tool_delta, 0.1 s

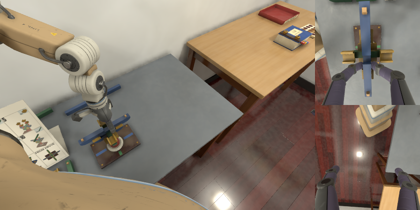R 401 280 124, 0 100 -1, -61 1 79, 126, tips 0 -74 146, 0 74 147. L -185 523 273, -1 100 -3, -58 2 81, 13, tips 0 14 145, 0 -15 146. Base. Head 23 54. Camera 702, 0 82 58, 100 0 0

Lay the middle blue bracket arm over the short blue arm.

R500500500 L500500500500500500506t500504500i500496500 B500500500
